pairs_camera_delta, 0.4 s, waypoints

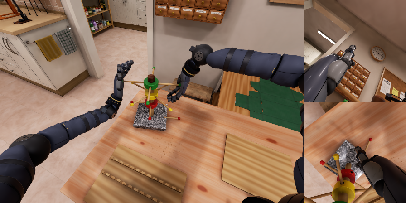R 60 -65 632, -88 25 41, 46 64 61, 0, tips 56 104 75, 21 106 124, 4 106 125, -12 107 121, -29 104 102. L -74 -121 597, 91 -39 -11, 40 91 8, 0, tips 56 -104 75, 21 -106 124, 4 -106 126, -12 -107 122, -32 -102 104. Base. Head -10 47. Camera 640, 0 -68 -73

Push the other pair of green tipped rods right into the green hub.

R: position x=-10 y=+0 z=-1 rotation rx=-0.1 ry=+0.4 rz=-0.4 thumb thumb_x=+0 thumb_y=+0 thumb_z=+0 index index_x=+0 index_y=+0 index_z=+0 middle middle_x=+0 middle_y=+0 middle_z=+0 ring ring_x=+0 ring_y=-1 ring_z=+0 little little_x=+0 little_y=+0 little_z=+1 | L: position x=+10 y=+1 z=-3 rotation rx=+0.0 ry=+0.6 rz=-0.3 thumb thumb_x=+0 thumb_y=+0 thumb_z=+0 index index_x=-1 index_y=+0 index_z=+0 middle middle_x=+0 middle_y=+0 middle_z=+0 ring ring_x=+0 ring_y=+0 ring_z=+0 little little_x=+0 little_y=-1 little_z=+0 | base forward=+0 left=+0 turn_left=+0.0
